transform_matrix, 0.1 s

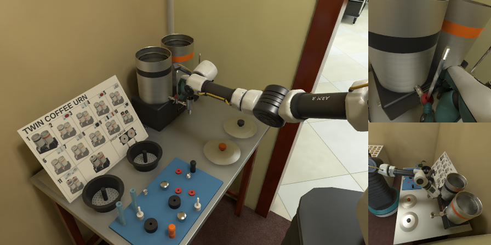R 533 -686 165, 41 11 -91, 25 -97 0, 10, tips 16 26 107, 18 59 109, 6 44 67, -10 41 60, -21 40 54. Base. Camera 317 270 833, 15 -76 -64, -98 -20 1
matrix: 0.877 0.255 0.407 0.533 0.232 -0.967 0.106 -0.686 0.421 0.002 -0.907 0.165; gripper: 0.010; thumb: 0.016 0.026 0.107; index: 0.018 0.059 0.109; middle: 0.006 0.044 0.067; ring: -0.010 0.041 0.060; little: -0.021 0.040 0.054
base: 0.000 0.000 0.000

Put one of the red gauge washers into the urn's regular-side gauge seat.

matrix: 0.877 0.255 0.408 0.534 0.232 -0.967 0.105 -0.686 0.421 0.002 -0.907 0.166; gripper: 0.000; thumb: 0.016 0.028 0.106; index: 0.019 0.055 0.106
